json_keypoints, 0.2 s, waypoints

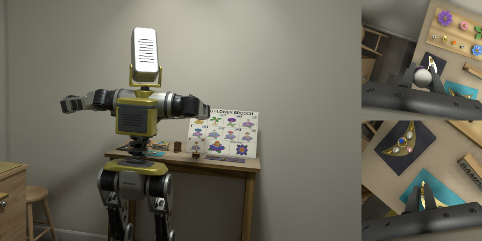R 369 100 43, 20 27 -94, 80 -60 -1, 12. L 435 266 139, 38 5 -92, 11 -99 0, 30. Base. Camera -1604 -521 492, 97 20 -14, 21 -98 5
{"right": {"points": [345.2, 67.3, 155.7, 356.2, 110.0, 42.9, 381.9, 90.5, 42.7]}, "left": {"points": [389.2, 260.6, 250.1, 438.0, 241.4, 139.3, 432.3, 290.8, 139.4]}, "base": [0.0, 0.0, 0.000]}

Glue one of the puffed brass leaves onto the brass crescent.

{"right": {"points": [346.4, 66.1, 149.6, 358.4, 107.7, 36.8, 381.7, 90.3, 36.6]}, "left": {"points": [388.7, 260.4, 249.9, 437.3, 242.8, 139.0, 431.9, 290.2, 139.3]}}
